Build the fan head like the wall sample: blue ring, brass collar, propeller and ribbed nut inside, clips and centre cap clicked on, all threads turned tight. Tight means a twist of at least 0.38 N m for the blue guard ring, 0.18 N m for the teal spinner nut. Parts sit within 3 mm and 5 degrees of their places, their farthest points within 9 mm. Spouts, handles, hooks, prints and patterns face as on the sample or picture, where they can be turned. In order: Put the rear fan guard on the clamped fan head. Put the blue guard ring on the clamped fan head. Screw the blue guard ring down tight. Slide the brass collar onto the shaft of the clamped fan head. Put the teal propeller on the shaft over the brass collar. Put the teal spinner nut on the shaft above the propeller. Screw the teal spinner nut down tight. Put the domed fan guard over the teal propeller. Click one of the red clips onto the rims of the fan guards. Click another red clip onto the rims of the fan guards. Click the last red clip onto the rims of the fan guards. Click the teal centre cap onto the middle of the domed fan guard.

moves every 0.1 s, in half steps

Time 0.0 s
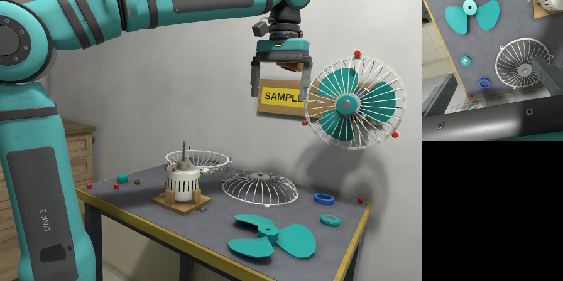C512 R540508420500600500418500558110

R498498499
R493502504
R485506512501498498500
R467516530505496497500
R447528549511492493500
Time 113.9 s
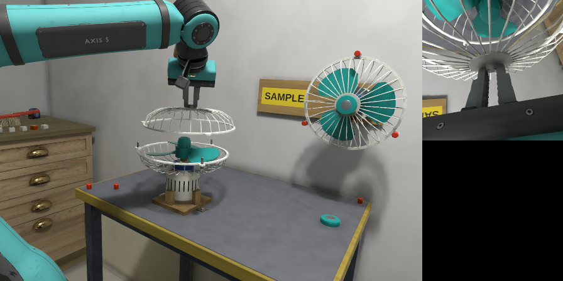C512 R486518439495576564400500492013

R474574486
R492558494
R499532498
hold
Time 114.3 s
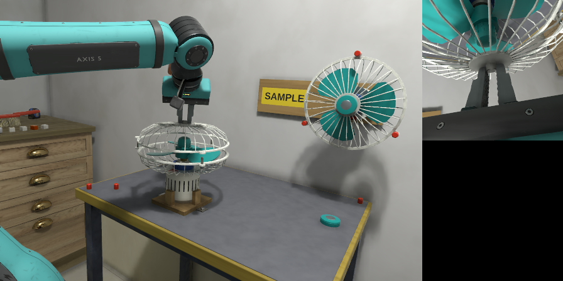C512 R484528438493577564401499490013

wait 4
R502498499
hold
hold
R503500497
R504502499
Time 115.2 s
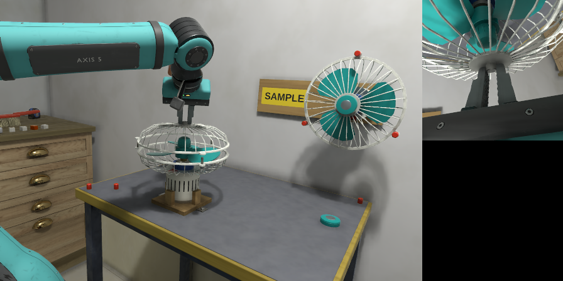C512 R484528438493577564401500490013

R504508499
R502512499
R499518498
R499520498
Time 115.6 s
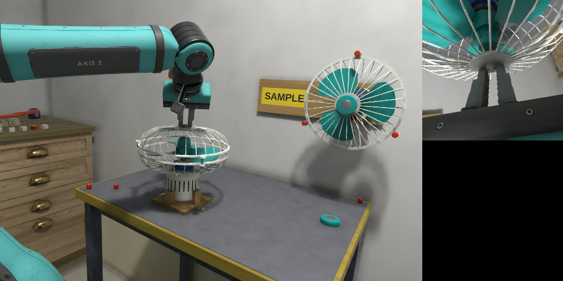C512 R484531438493577564401500490013

R499522498
R502520499
R502512499
hold
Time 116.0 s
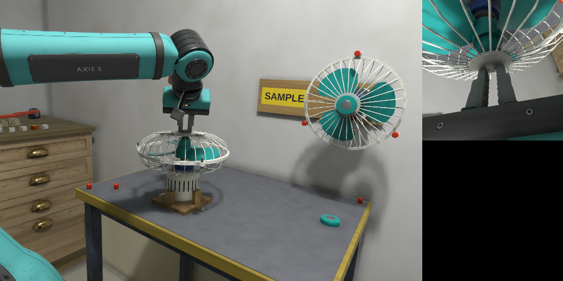C512 R484534438493577564401500490013

hold
hold
R499500498500500500515
hold
hold
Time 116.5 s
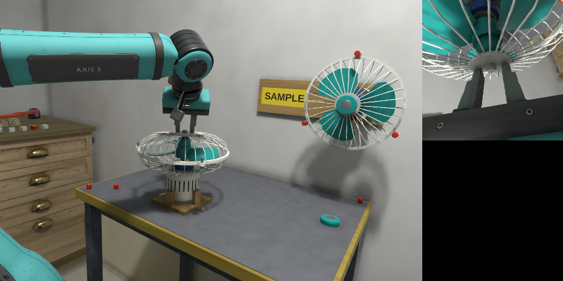C512 R484534438493576564401500490028

R502500499
R503494495
R503484487
R490470478498498499500
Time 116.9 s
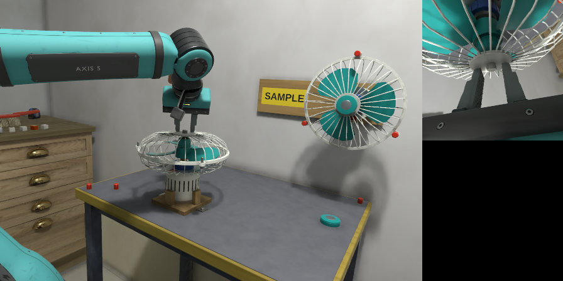C512 R484533437493576564401500490028

R468454471494494500500
R444456478491488498500
R430474494489486499500
R424492510491486498500
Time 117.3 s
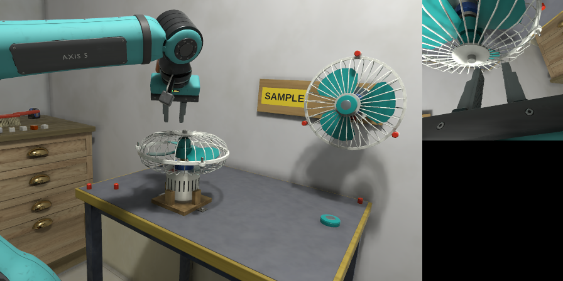C512 R475527434490580560401500484028

R422504519491488498500
R425508520493488498500
R430514523494490500500
R433516522496490499500
